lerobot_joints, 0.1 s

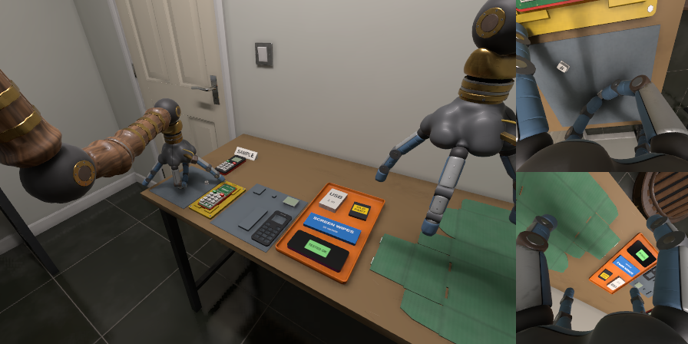R joints 55 76 -109 105 71 -76 -34, 623 -266 1045, 0 0 -100, 0 100 0, 195, tips 0 -110 179, 109 0 179, 0 109 179, -109 0 179. L joints 16 8 14 83 -2 -91 11, 542 485 812, 0 0 -100, -76 -65 0, 7, tips 0 13 163, 142 0 161, 0 -13 163, -143 0 160. Torso joints 585. Base. Camera 105 -255 1358, 64 55 -53, 63 -78 -5
{"right_j1.pos": 54.7, "right_j2.pos": 76.5, "right_j3.pos": -109.2, "right_j4.pos": 105.5, "right_j5.pos": 71.2, "right_j6.pos": -75.6, "right_j7.pos": -34.5, "right_grip.pos": 100, "right_thumb_x.pos": 0.0, "right_thumb_y.pos": -109.6, "right_thumb_z.pos": 178.9, "right_index_x.pos": 109.4, "right_index_y.pos": 0.0, "right_index_z.pos": 179.0, "right_middle_x.pos": 0.0, "right_middle_y.pos": 109.4, "right_middle_z.pos": 179.0, "right_ring_x.pos": -109.4, "right_ring_y.pos": 0.0, "right_ring_z.pos": 179.0, "left_j1.pos": 16.0, "left_j2.pos": 8.4, "left_j3.pos": 14.0, "left_j4.pos": 83.4, "left_j5.pos": -2.1, "left_j6.pos": -91.5, "left_j7.pos": 10.5, "left_grip.pos": 3, "left_thumb_x.pos": 0.0, "left_thumb_y.pos": 12.8, "left_thumb_z.pos": 163.2, "left_index_x.pos": 142.0, "left_index_y.pos": 0.0, "left_index_z.pos": 160.9, "left_middle_x.pos": 0.4, "left_middle_y.pos": -13.3, "left_middle_z.pos": 163.2, "left_ring_x.pos": -143.5, "left_ring_y.pos": 0.0, "left_ring_z.pos": 159.9, "t1.pos": 584.6, "forward.pos": 0.0, "left.pos": 0.0, "turn_left.pos": 0.0}

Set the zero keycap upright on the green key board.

{"right_j1.pos": 54.7, "right_j2.pos": 76.5, "right_j3.pos": -109.2, "right_j4.pos": 105.5, "right_j5.pos": 71.2, "right_j6.pos": -75.6, "right_j7.pos": -34.5, "right_grip.pos": 100, "right_thumb_x.pos": 0.0, "right_thumb_y.pos": -109.6, "right_thumb_z.pos": 178.9, "right_index_x.pos": 109.4, "right_index_y.pos": 0.0, "right_index_z.pos": 179.0, "right_middle_x.pos": 0.0, "right_middle_y.pos": 109.4, "right_middle_z.pos": 179.0, "right_ring_x.pos": -109.4, "right_ring_y.pos": 0.0, "right_ring_z.pos": 179.0, "left_j1.pos": 15.9, "left_j2.pos": 7.8, "left_j3.pos": 13.7, "left_j4.pos": 87.5, "left_j5.pos": -1.6, "left_j6.pos": -94.6, "left_j7.pos": 8.3, "left_grip.pos": 2, "left_thumb_x.pos": 0.0, "left_thumb_y.pos": 12.1, "left_thumb_z.pos": 162.7, "left_index_x.pos": 141.6, "left_index_y.pos": 0.0, "left_index_z.pos": 160.5, "left_middle_x.pos": 0.4, "left_middle_y.pos": -11.6, "left_middle_z.pos": 162.0, "left_ring_x.pos": -143.1, "left_ring_y.pos": 0.0, "left_ring_z.pos": 160.4, "t1.pos": 584.6, "forward.pos": 0.0, "left.pos": 0.0, "turn_left.pos": 0.0}
